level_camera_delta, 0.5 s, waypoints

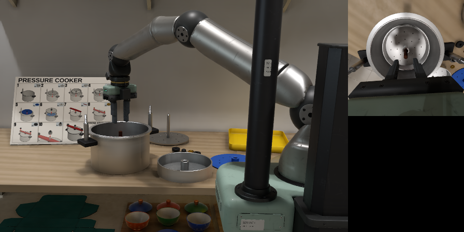R -184 328 1313, 0 100 0, 78 0 63, 36. Base. Camera 498, 0 23 97, 100 -2 0

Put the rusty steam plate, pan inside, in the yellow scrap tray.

R500568500500499500500 B500500500
